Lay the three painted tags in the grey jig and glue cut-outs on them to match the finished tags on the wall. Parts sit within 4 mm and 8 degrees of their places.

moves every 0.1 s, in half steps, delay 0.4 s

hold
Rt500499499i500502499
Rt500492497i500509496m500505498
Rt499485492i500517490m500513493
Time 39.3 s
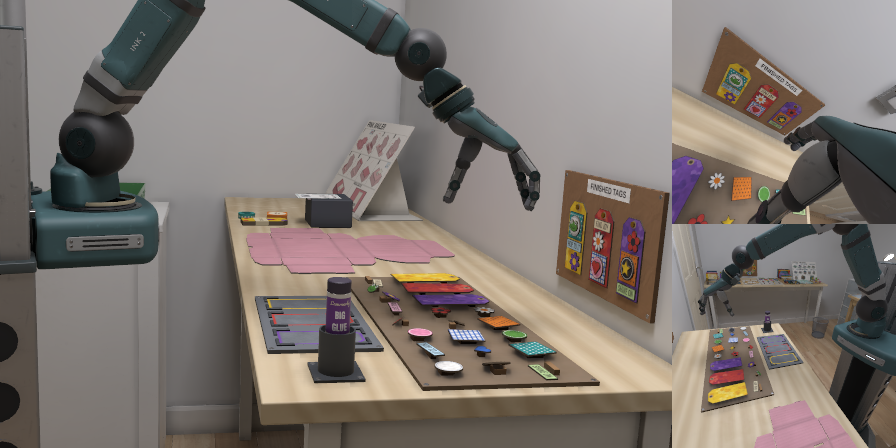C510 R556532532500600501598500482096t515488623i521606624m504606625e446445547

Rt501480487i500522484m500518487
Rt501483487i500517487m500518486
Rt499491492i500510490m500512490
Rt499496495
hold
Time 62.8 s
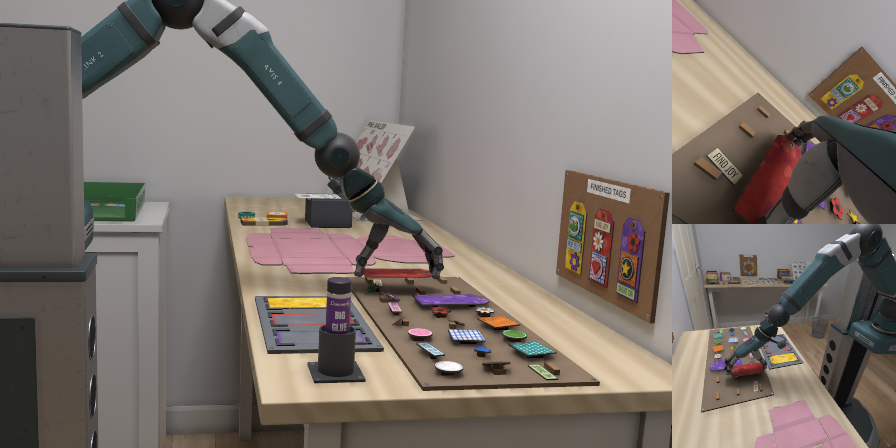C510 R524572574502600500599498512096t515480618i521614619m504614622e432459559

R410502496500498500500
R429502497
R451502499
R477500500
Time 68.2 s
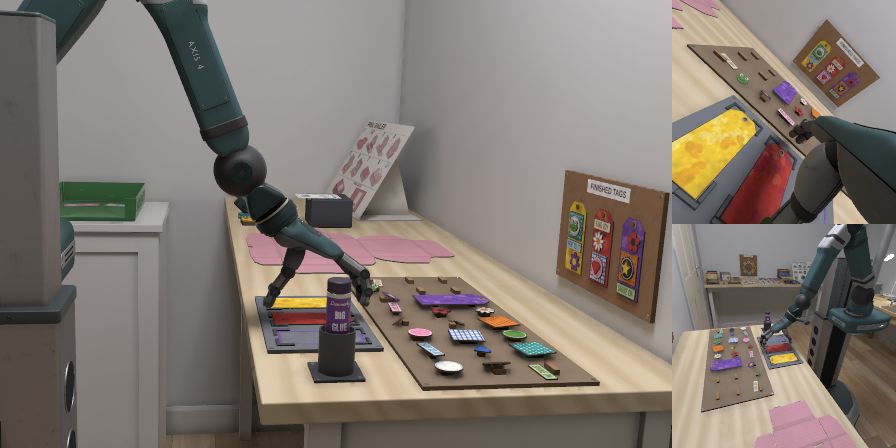C510 R493573529503600501599497517096t516475615i521618616m504619617e422445513

R602492519
R604492520
R602494519500500500500
R598494518
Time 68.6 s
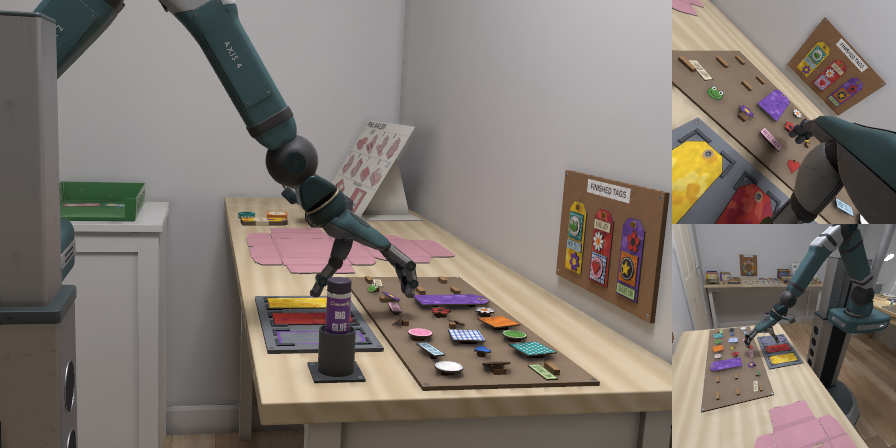C510 R513571533502600501599498517096t516475615i521618616m504619618e430450514

R590494517
R570494513
R548496509
R524498505500498500500
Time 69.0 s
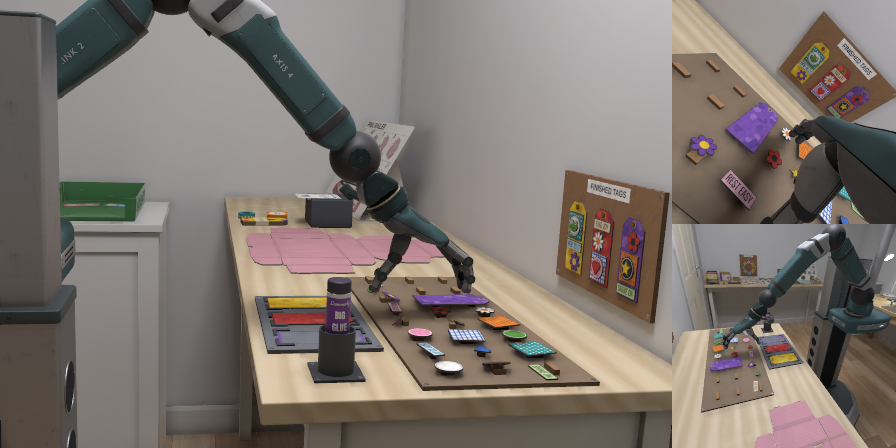C510 R535569537501600500598499518096t516475615i521618616m504619618e441460516

hold
R500498500501500498500
hold
hold
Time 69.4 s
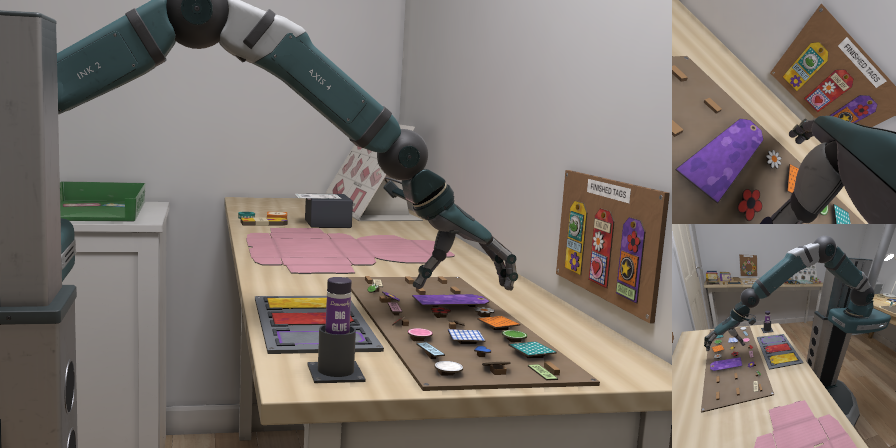C510 R551568540500600500598499518096t516475615i521618616m504619618e448470518

B501500500
B510500500
B524500500
B536500500
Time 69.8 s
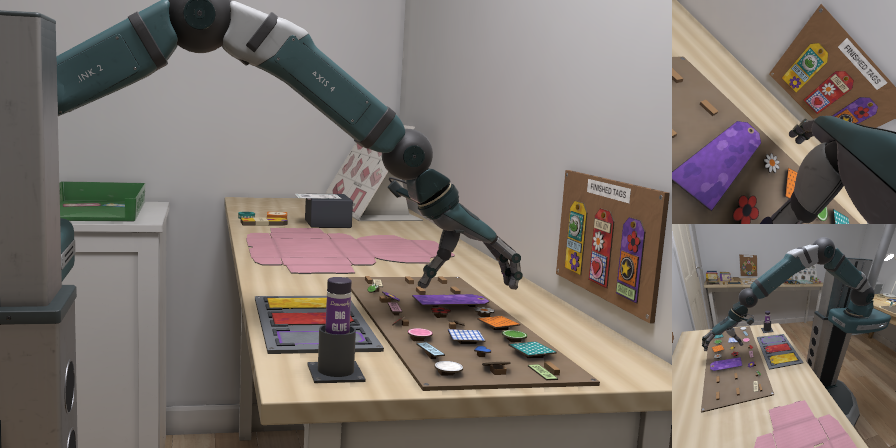C510 R552568541501600500598499518096t516475615i521618616m504619618e449471518

B537500500
B528500500
hold
hold
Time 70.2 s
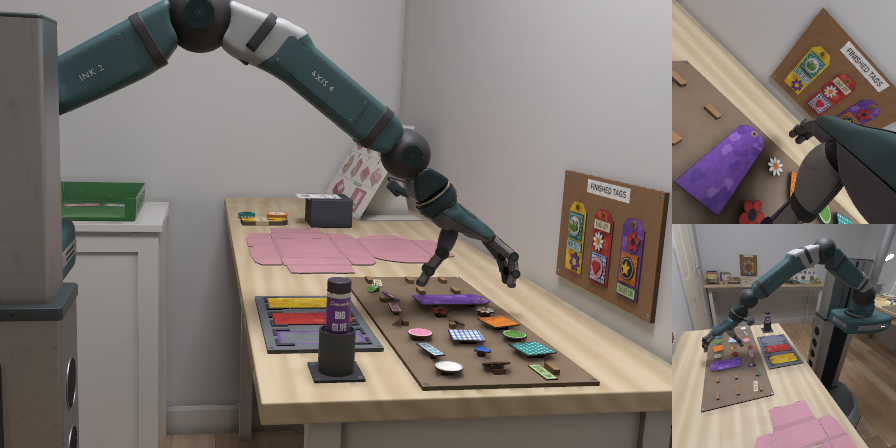C510 R551568545501600501598499518096t516475615i521618616m504619618e448471522

hold
hold
hold
hold
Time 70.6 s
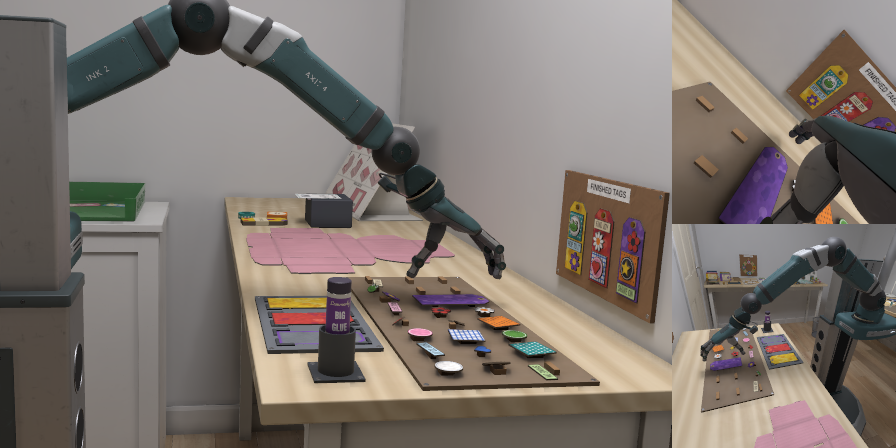C510 R549568557501600500598499518096t516475615i521618616m504619618e446471534

R500502500
R499514502
R499526502
R500532500
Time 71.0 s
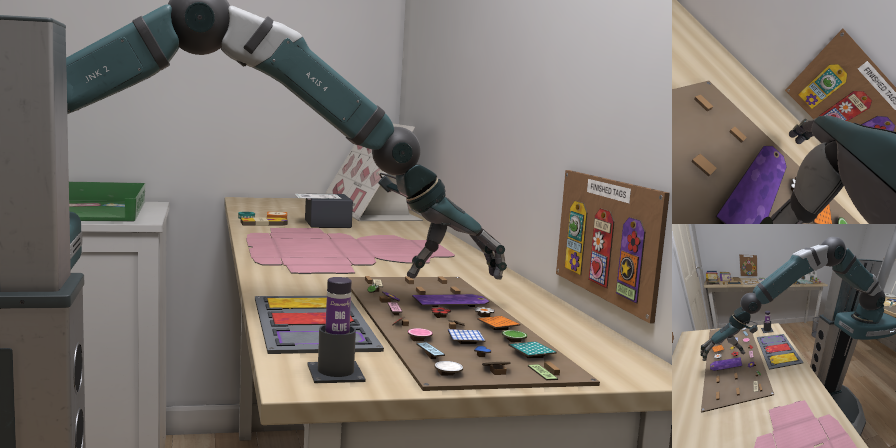C510 R549568557501600500598499518096t516475615i521618616m504619618e446471534

R498532499
R497528501
R500524500
R500518500
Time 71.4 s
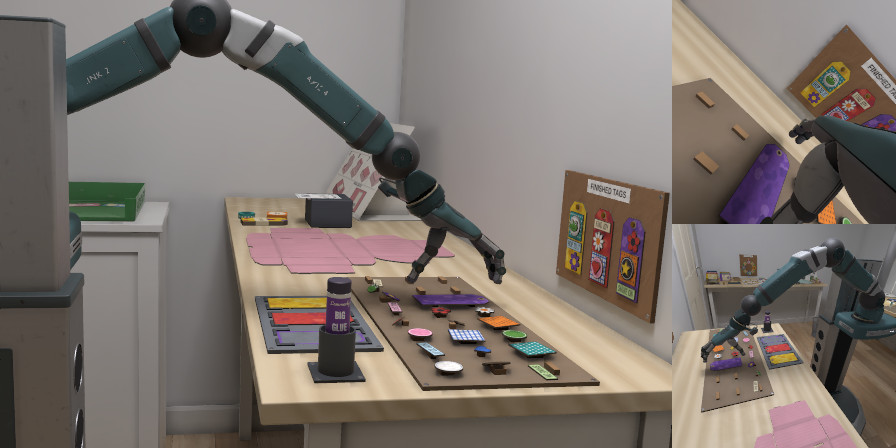C510 R549571557501600500598499518096t516475615i521618616m504619618e447472534

R500510500
R500504500
hold
hold
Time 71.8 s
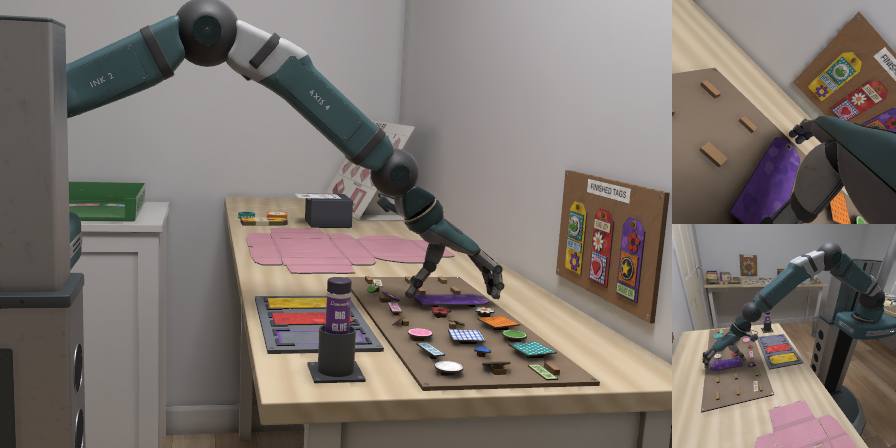C510 R549577557501600500598499518096t516475615i521618616m504619618e449475534

Rt500503503i500497503m500495504
Rt500504503
Ri500496503m500494503
Rt500503501i500494503m500496502
Rt500502501
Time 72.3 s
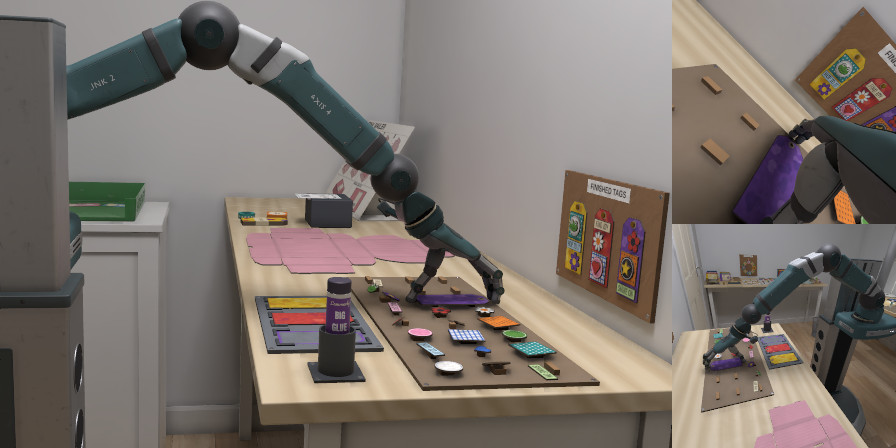C510 R549579557501600500598499518096t516475615i521618616m504619618e449476534

Rt500501500i500498501m500498500
hold
Rt500503501i500498501m500497501
Ri500497501
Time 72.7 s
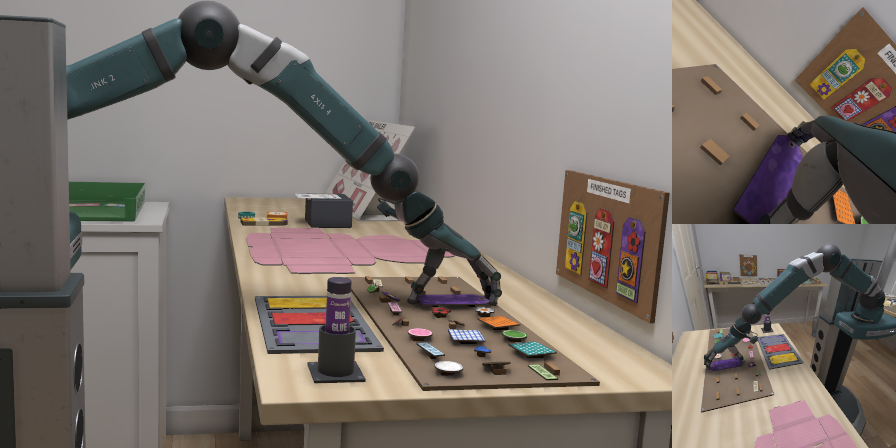C510 R549579557501600500598499518096t516478618i521614619m504614621e449476534

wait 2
R500494500
R498484499
R490470498
R476464495
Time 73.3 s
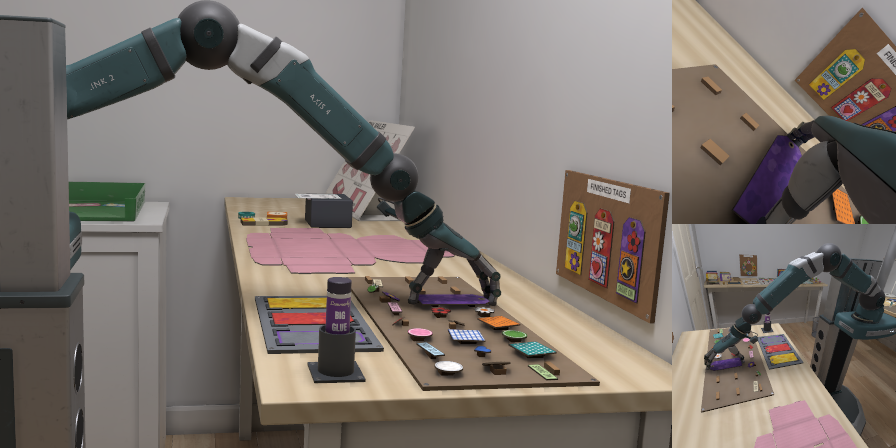C510 R549578557501600500598499518096t516479618i521613620m504613622e449476534

R449476487
R425490478500502500500
R407498474
R401502473
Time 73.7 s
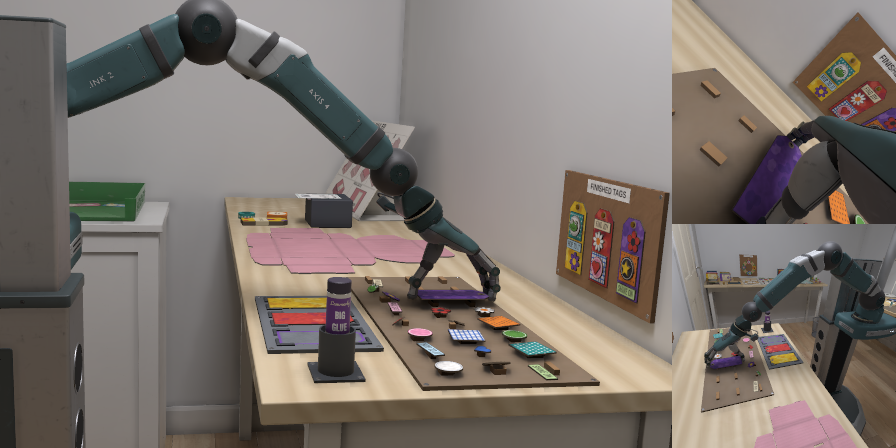C510 R548575556501600500598499518096t516479618i521613620m504613622e448474534

R399504473499502502500
R399504473
R399504473500502500500
R401502473500502500500
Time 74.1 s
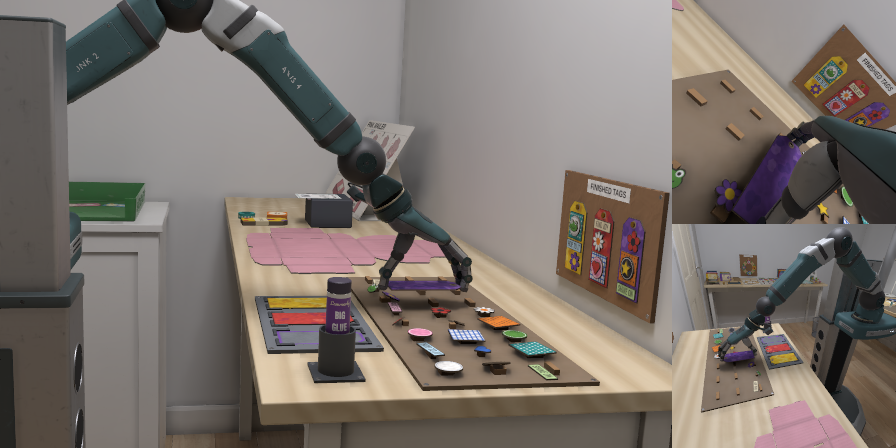C510 R533572552502600500598498517096t516479618i521613620m504613622e439462532

R405502475499502502500
R412504478499502502500
R432504481
R452502486499502502500
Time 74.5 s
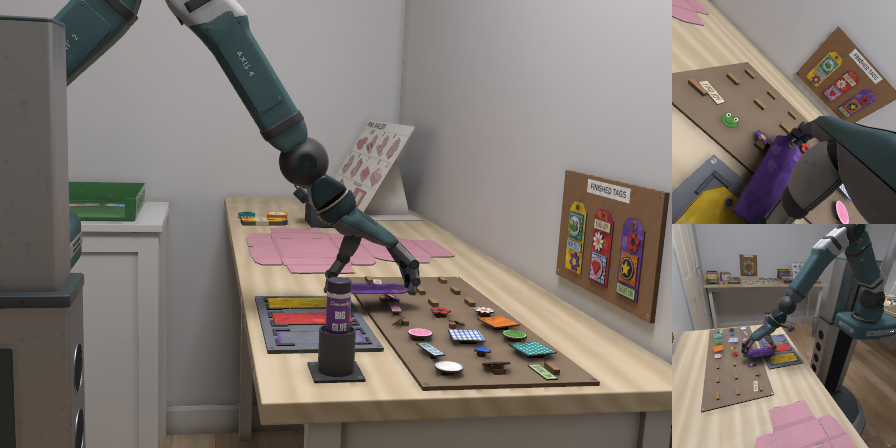C510 R511573546502600500599498516096t516479618i521613620m504613622e429451529

R475500493
hold
hold
Rt499503501m500498500
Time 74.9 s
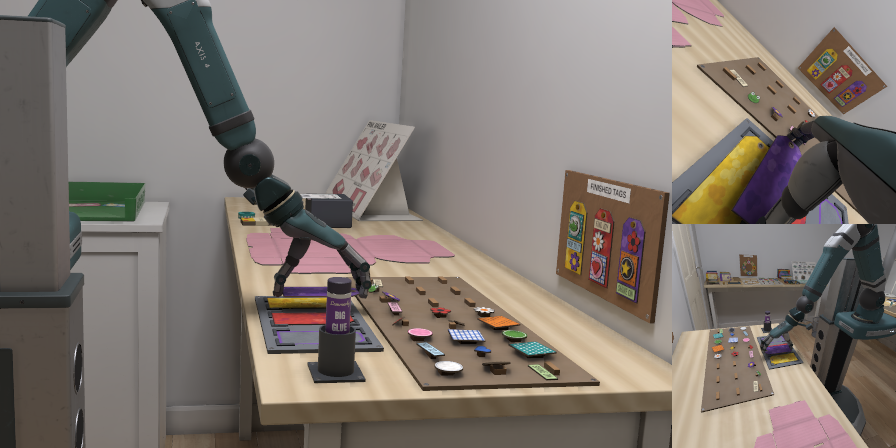C510 R493573542502600500599498515096t516479618i521613620m504613622e420445527

B499500500
B491500500
B477500500
B462500500
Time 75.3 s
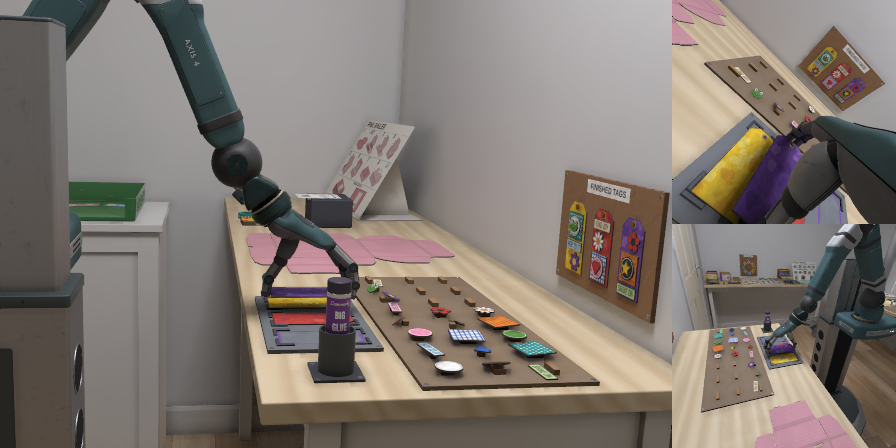C510 R490573541502600500599498514096t516479618i521613620m504613622e418444527

B451500500
B446500500
B447500500
B452500500
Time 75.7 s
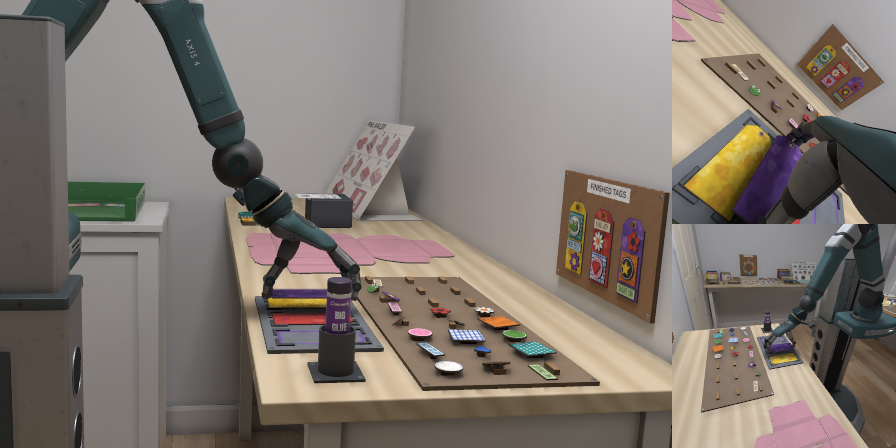C510 R490573537502600500599498514096t516480618i521613620m504613622e419444522

B463500500
B478500500
hold
hold
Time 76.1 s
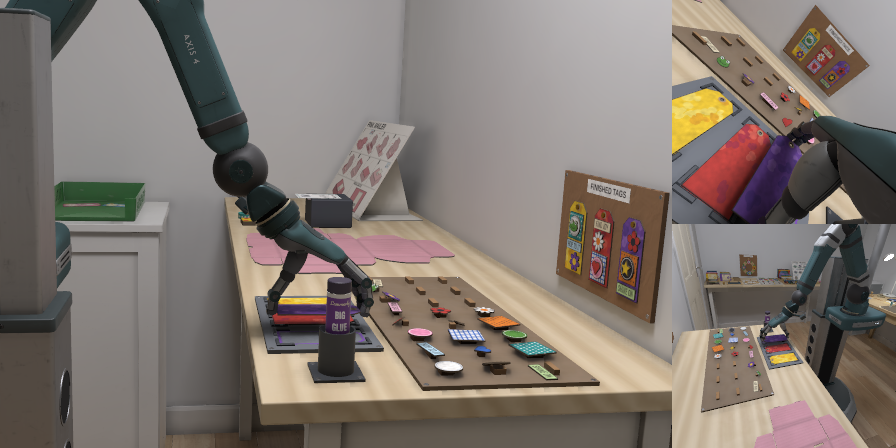C510 R494573514502600500599498514096t515480618i521613620m504613622e423444500

hold
hold
hold
hold
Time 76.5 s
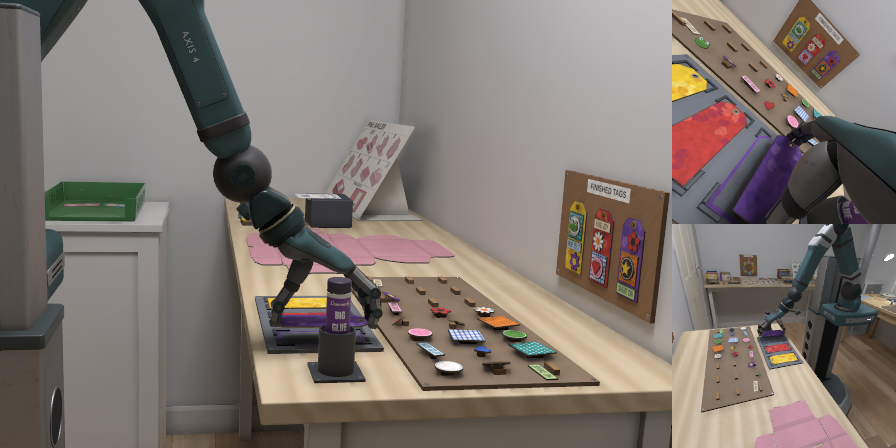C510 R496573503502600500599498514096t515480618i521613620m504613622e425444489

R498502510501498498500
R495506519501496498500
R495512519501496498500
R497518514
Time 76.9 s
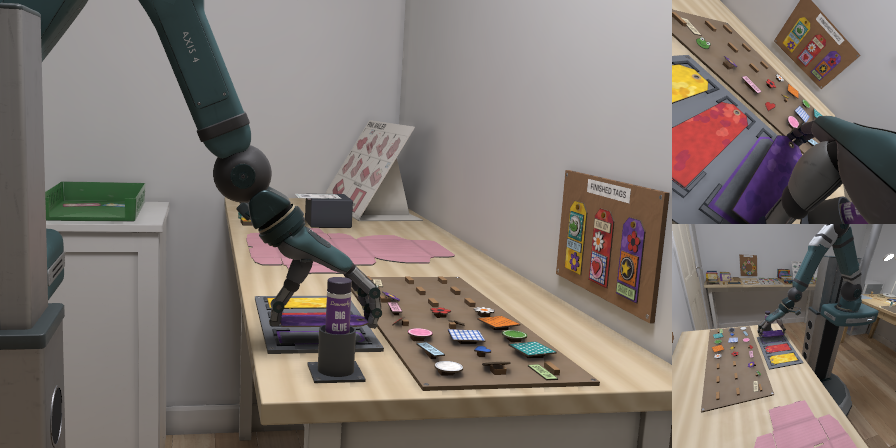C510 R496573504502600500599498514096t515480618i521613620m504613622e425444490

R499520508501498498500
R500518504
R499514502
R500510500t499502501i500498501m500498501
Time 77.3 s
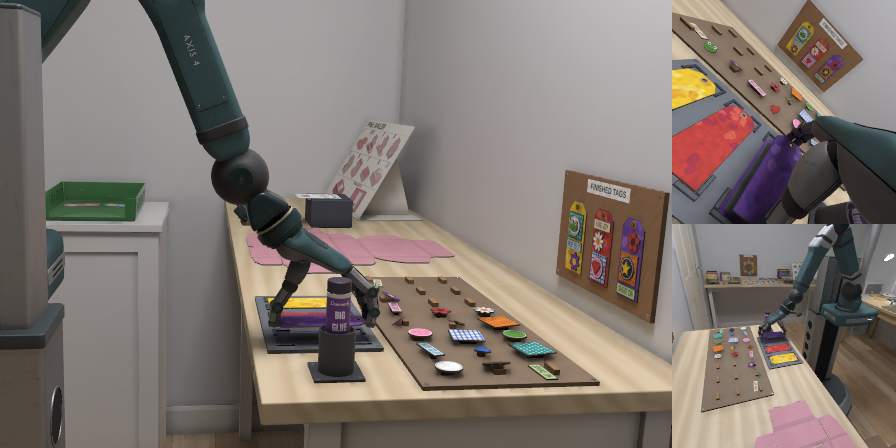C510 R495575507503600501599497516096t515480618i521613620m504613622e426445491

Rt500501500i500499500m500499500
Rt499499499i500501499m500501499
Rt500497498i500503498m500503498
Rt504494497i500505497m500505497
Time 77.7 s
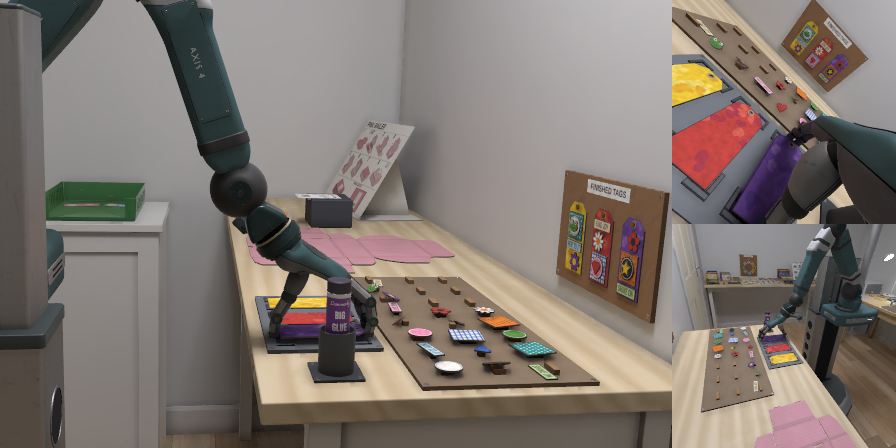C510 R495578508504600501598496517096t515480618i521613620m504613622e429447492

Rt501497498i500504497m500504497
Rt499497498
Rt496499499
Rt498498499
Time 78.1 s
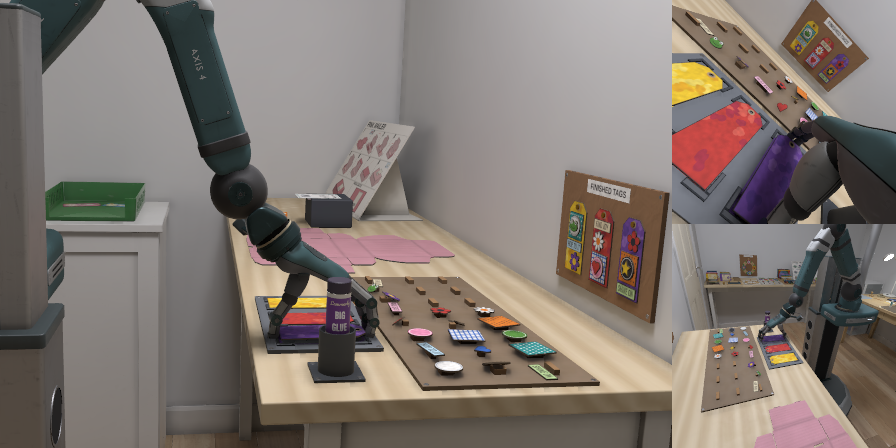C510 R495579508504600501598496517096t515478617i521615619m504615620e429447492

Rt500499500
Rt501501500i500501500m500502499
hold
hold
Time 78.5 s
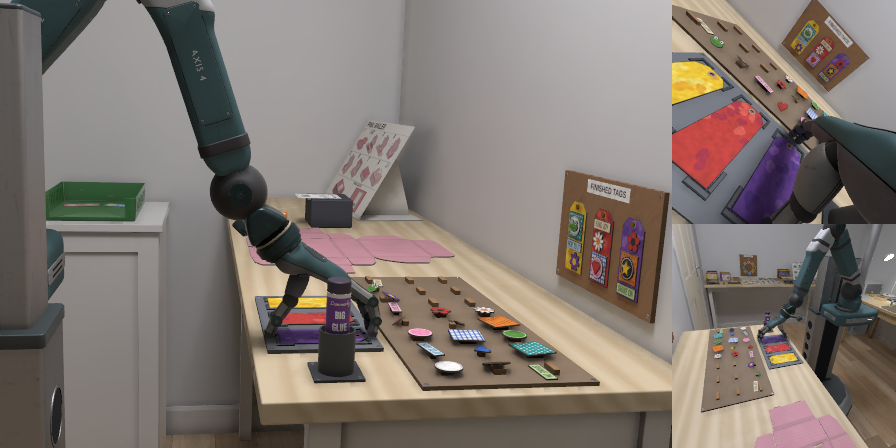C510 R495579508503600501598496517096t515474615i521619616m504619618e429447492

R500492500
R500482500t500499500
R500472500
R500466500
R500466500
R500472500
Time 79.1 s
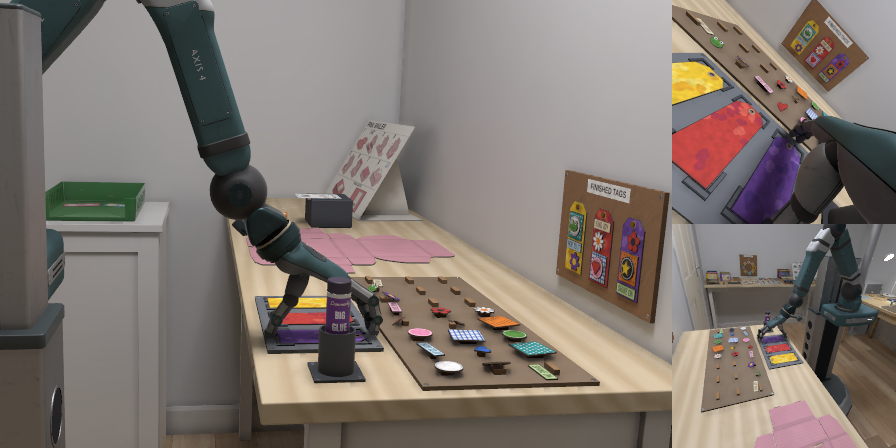C510 R495579508504600501598496517096t515475615i521620616m504621617e429447492

R500482500
hold
hold
hold
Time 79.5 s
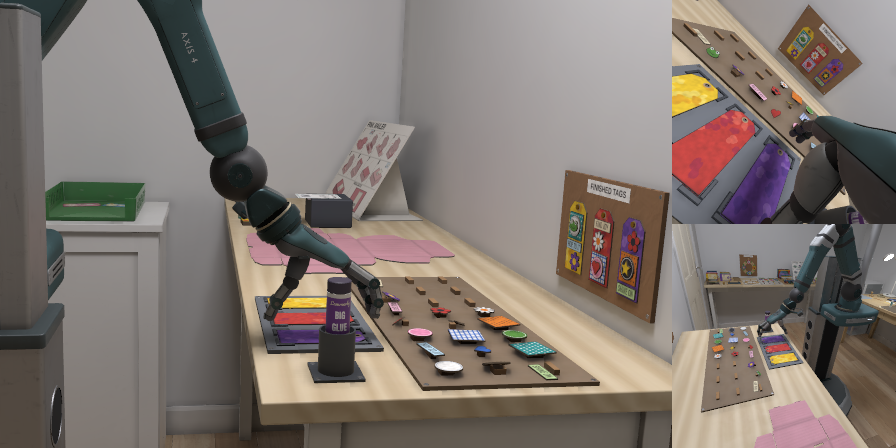C510 R495572508504600501598496517096t515474615i521620616m504621617e423443491

Ri499499500m500499500
Rt500503502i498496503m500483503
Rt500507506i496491506m500446493
Rt501511507i495488507m501432472
Rt501511506i496489506m502446458
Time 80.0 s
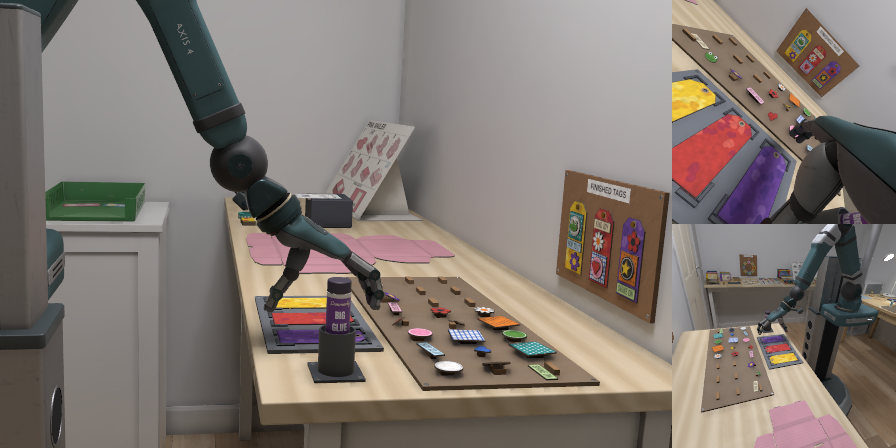C510 R495570508504600501598496517096t515474615i521620616m504621617e421442491

Rt500508503m502475465
Ri499497501
hold
hold
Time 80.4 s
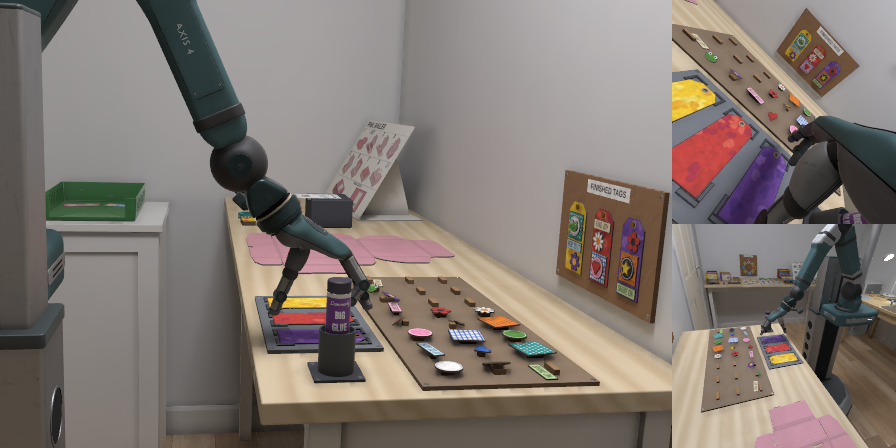C510 R495570508504600501598496517087t516482621i517610622m505558601e421442491

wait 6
R502488488500504500500t500504501i500496501
R504474474499506502500t500515501i500487501
R507456458499510502500t500516498
R510444444499514502500t500513495i500492498
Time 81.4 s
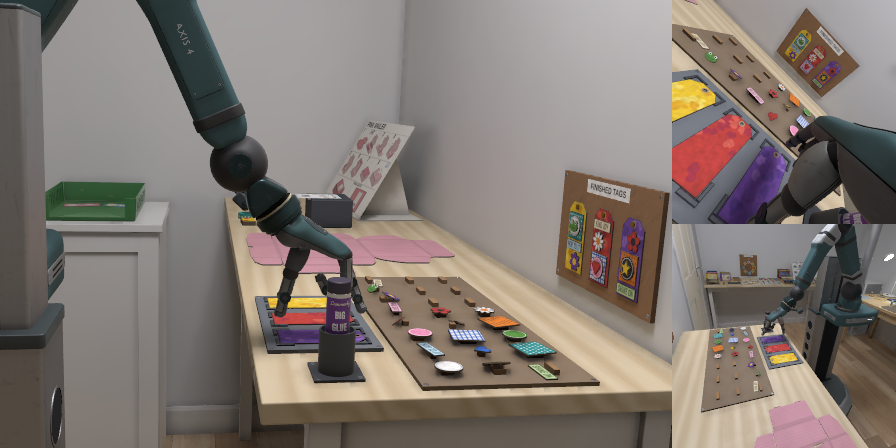C510 R495570508504600501598496517070t516488623i515604624m506544575e421442491

R510438433499516502500t500511489i500492489
R511438425499518502500t500511485i500488482
R513452420499518504500t501511488i501490485
R515468420499518504500t500506493i500498493
